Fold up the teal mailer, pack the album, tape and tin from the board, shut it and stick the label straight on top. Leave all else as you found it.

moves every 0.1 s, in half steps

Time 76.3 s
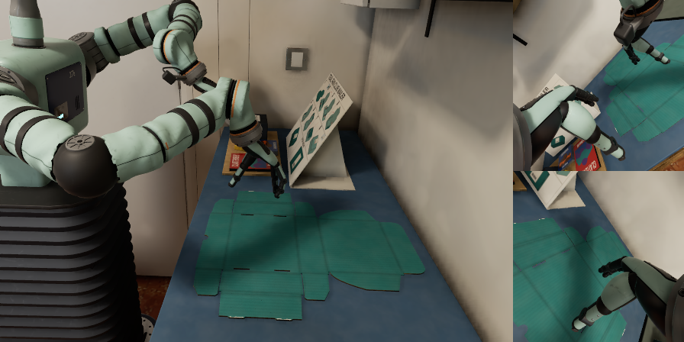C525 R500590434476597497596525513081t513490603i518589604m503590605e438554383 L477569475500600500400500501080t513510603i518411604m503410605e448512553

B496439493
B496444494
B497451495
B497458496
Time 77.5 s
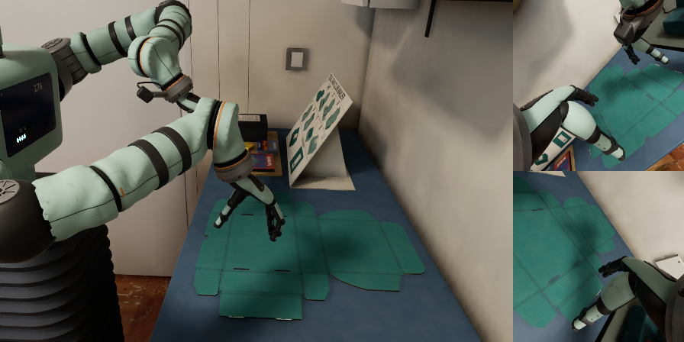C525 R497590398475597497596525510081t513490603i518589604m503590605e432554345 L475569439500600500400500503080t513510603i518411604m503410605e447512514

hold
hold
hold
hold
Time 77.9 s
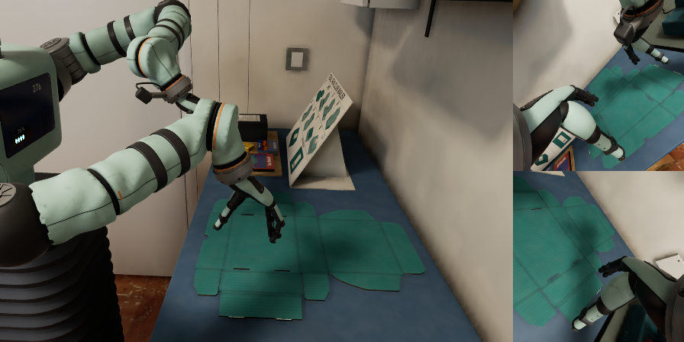C525 R497590397475597497596525510081t513490603i518589604m503590605e432554344 L474569439500600500400500503080t513510603i518411604m503410605e447512514

hold
hold
Lt509494502i500496498m500498500
Lt536473499i501487494m500491498
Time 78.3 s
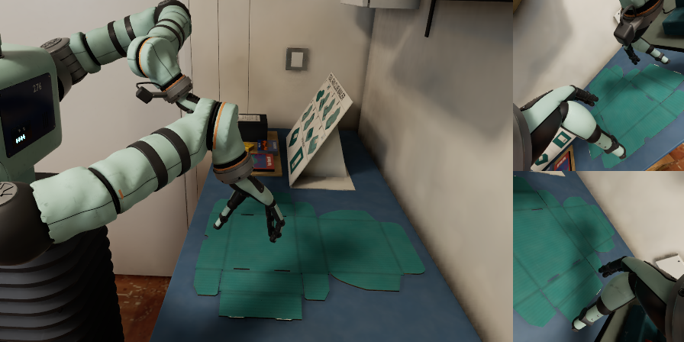C525 R497590397476597497596525510081t513490603i518589604m503590605e432554344 L474569439500600500400500503080t518508604i518410604m503409605e447512514

Lt550447486i503476485m500481495
Lt538428469i504474481m500471488
Lt502426460i504480483m500474486
Lt486451471i502489489m500481486
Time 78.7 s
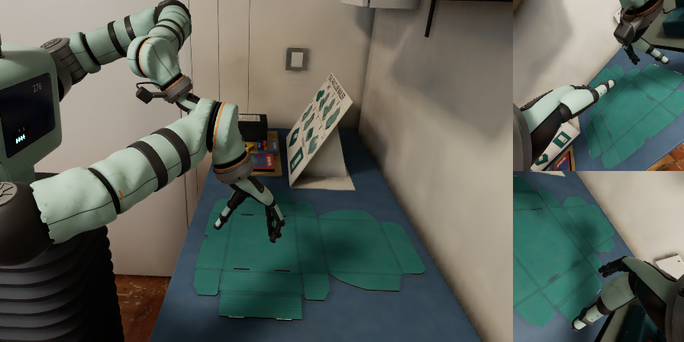C525 R497590397475597497596525510081t513490603i518589604m503590605e432554344 L475569439500600500400500503035t563429572i522384586m503378593e447512514

Lt483475485m500490491
Lt491492495i500497496
L499498504t494496498
R507506496 L511514528500508503500
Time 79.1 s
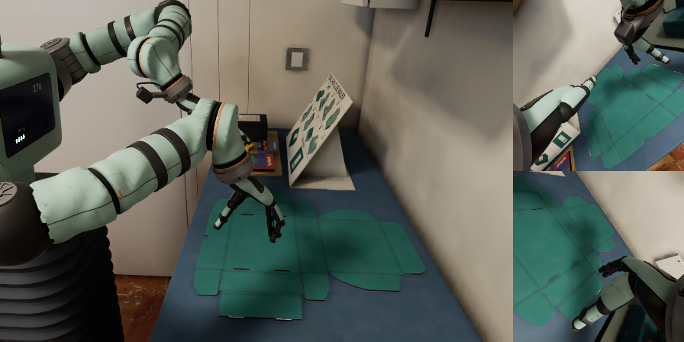C525 R497590397476597497596525510081t513490603i518589604m503590605e432554344 L475569440500600500400500504024t548414563i522382584m503371586e447512514

R518516490 L528536559501518507500
R523520489 L541546578503522508500
R525522489 L545548582503522508500
R525522486500502500500 L542548579503522508500
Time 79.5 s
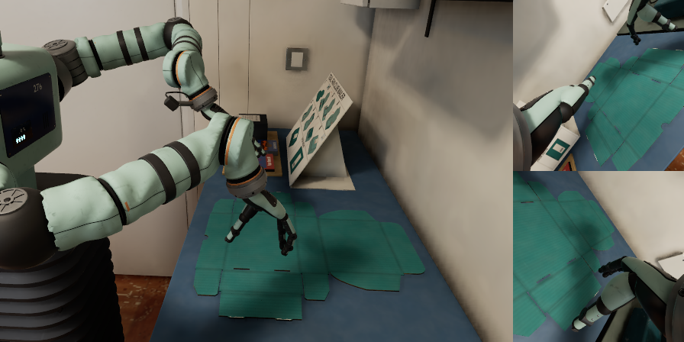C525 R503596394475597497596525510081t513490603i518589604m503590605e433557346 L484580456493600503402493520024t547413563i522382584m503371586e447523530

R521522484 L541546578503522508500
R521520484 L541546575503522508500
R523520483 L542546576504522507500
R524522484 L545546576504522507500
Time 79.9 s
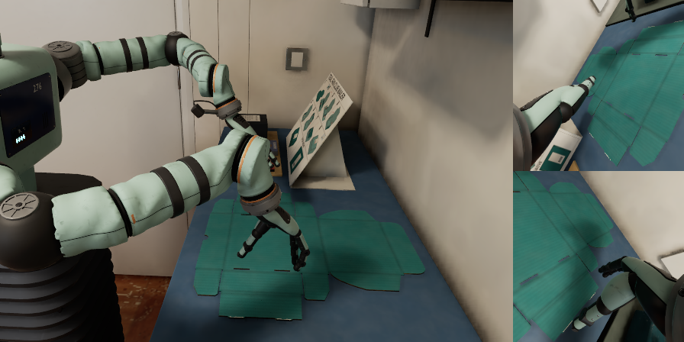C525 R508601390475597498596525510081t513490603i518589604m503590605e434559349 L494591472487599507408486536024t547413563i522382584m503371586e443533543

R523522486499502499500 L547548575503522508500
R521524487 L545548574503522508500
R518528487 L545546574503522508500
R513530490 L545546574504522507500
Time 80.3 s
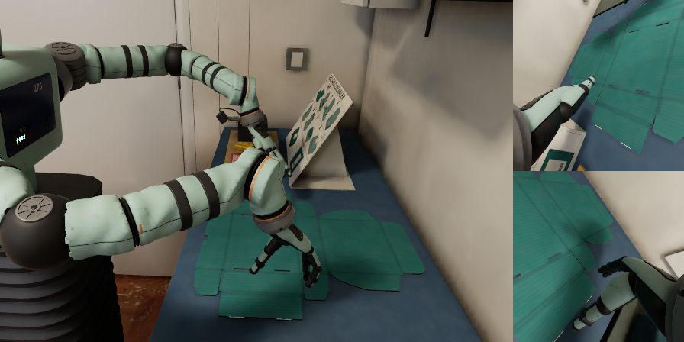C525 R513607387475597498596525509081t513490603i518589604m503590605e435562352 L504602489482598511417478551024t547413563i522382584m503371586e441542547

R508532494 L544550569504522507500
R504534496 L535564552503518506500
R500534497 L524578535503512503500
R499526499 L510564518
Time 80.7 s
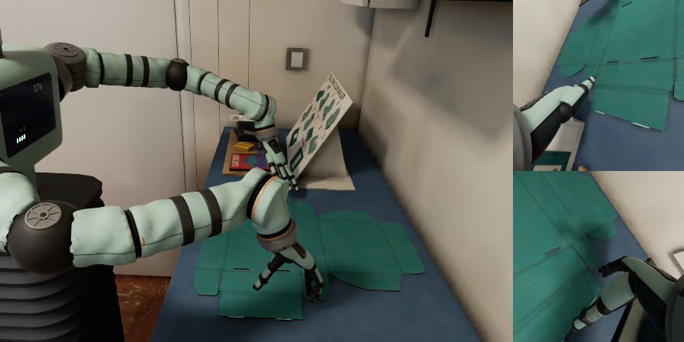C525 R514615387475597497596525509081t513490603i518589604m503590605e435565354 L512617500478596515424473559024t547413563i522382584m503371586e442552544

R499516499 L500538506i501498497
R497508500 L496524499
R496506501 L496520499
R496504501 L497512500
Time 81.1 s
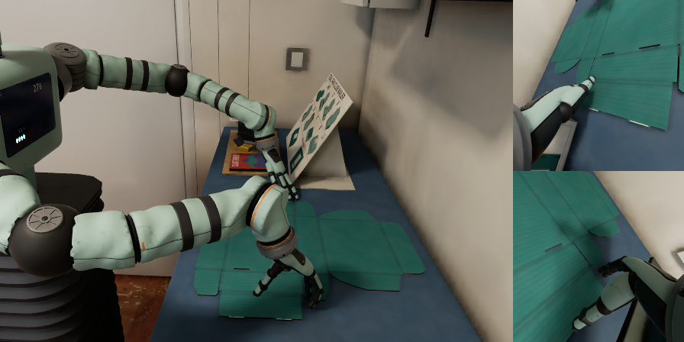C525 R514618387475597497596525509081t513490603i518589604m503590605e435567355 L512623500480597515424475559024t547413563i522382584m503370585e442556543

L497506500
Li500498497m501501501
Li500498497
Li500498496
Li500497496
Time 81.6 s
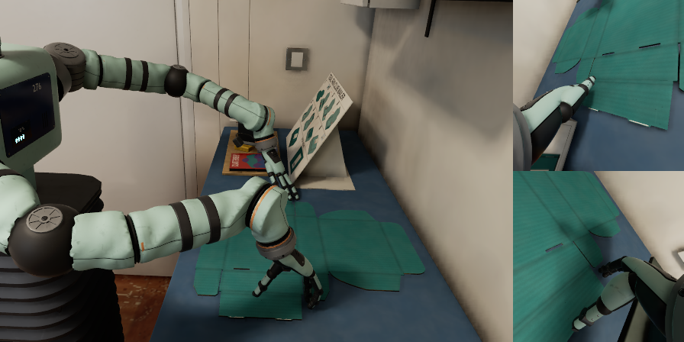C525 R514618387475597497596525509081t513490603i518589604m503590605e435567355 L512623500481597515423476560025t547413563i523381583m504370584e441557544

R499496499 Li500497495m500502502
R499494499 Li500498495
hold
Li500499497m500502503
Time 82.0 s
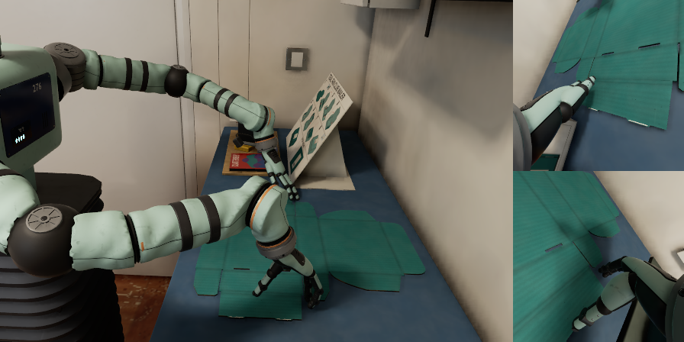C525 R514618386475597497596525509081t513490603i518589604m503590605e435567355 L512623500481597515423476560026t547413563i523379580m504370584e441557544

Li500500501
Li500500501m500503504
R499500501 L499500496i500501503
R500508506 L500498492i500501501m500503503
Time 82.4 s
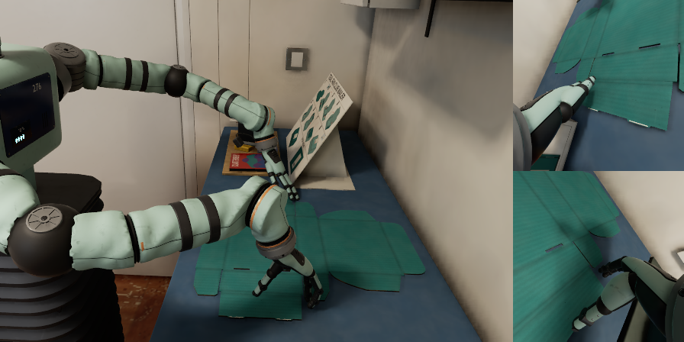C525 R514618387475597497596525509081t513490603i518589604m503590605e435567355 L512623500481597515423476559026t547413563i523379580m503371586e441557543

R493512510500502500500 L494496489501502504500
R475506511 L476498490i500500499
R459500510 L458498494i500499498
R448500510 L446498500i500499499
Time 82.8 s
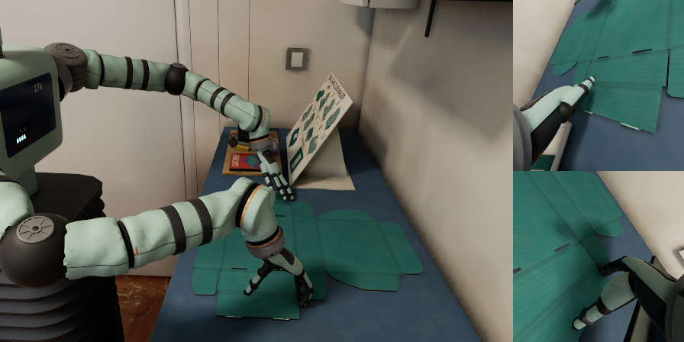C525 R509620389476597498597524508081t513490603i518590604m503591605e433569352 L507623498481597515424475560025t547413563i522381583m502371585e440556546

R443500508 L443498503i500501501m502503503
R443500506m501498501 L443498506i500499498
R445500504m501498501 L443498506m502503503e482484530
R446500506m500497501 L446498506
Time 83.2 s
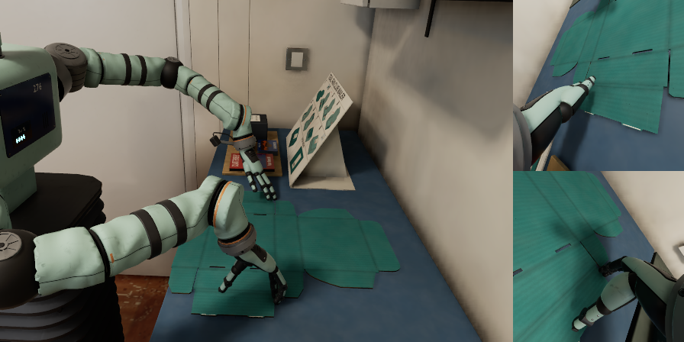C525 R498620391477597497597524508081t513490603i518590604m504591605e427570345 L495622499481597515424475560024t547413563i522380582m504372585e435553554

R446500506 L446498506
R445500504i500499500 L445498507m501502503
R443500506 L445498507
R445500507m500497500 L446500506m501503504
